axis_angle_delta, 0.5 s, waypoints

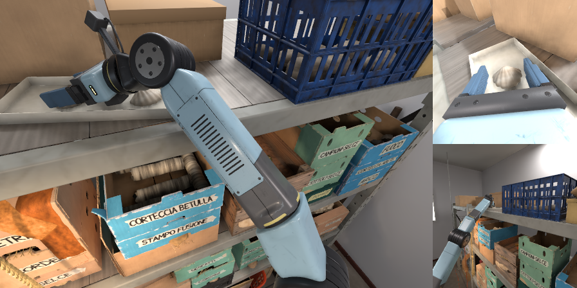R 411 751 1619, -16 93 -34, 99 17 0, 77. Camera 143 339 1836, 71 25 -66, 37 -93 4

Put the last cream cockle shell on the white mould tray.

position: 0.1 -8.6 3.8; rotation: -0.01 -0.98 0.19 13.4
